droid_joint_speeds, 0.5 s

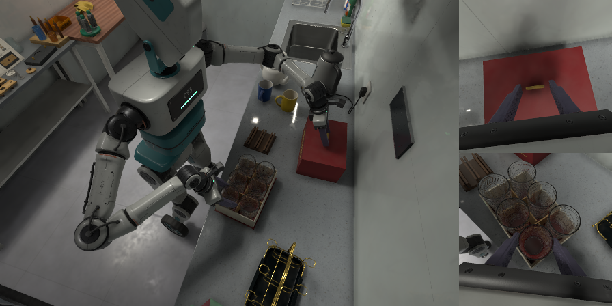R joints 51 64 -66 136 -120 64 22, 392 -142 102, 34 39 -86, 74 -67 -1, 76. L joints 76 43 -73 82 -120 79 51, 640 294 140, 41 9 -91, 22 -98 0, 65. Torso joints 378. Base. Camera 611 -519 1000, -29 50 -81, 87 48 -1

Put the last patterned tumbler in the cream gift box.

[0.00, 0.00, 0.00, 0.00, 0.00, 0.00, 0.00, 0.32, 0.00, 0.00, 0.00, 0.00, 0.00, 0.00, 0.00, 0.77, 0.000, 0.000, 0.000, 0.000]
